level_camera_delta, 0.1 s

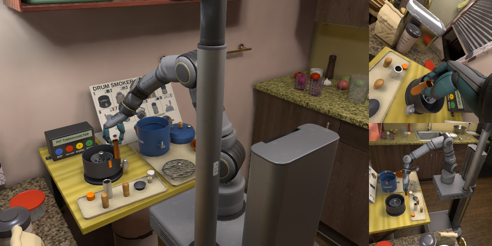R -250 539 984, 0 100 0, -98 0 -22, 14, tips 12 24 105, 21 50 106, 5 52 106. Base. Camera 718, 0 43 90, 100 0 0

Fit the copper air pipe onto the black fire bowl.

R515507538500500500487t502513497i498492497m500494498 B500500500
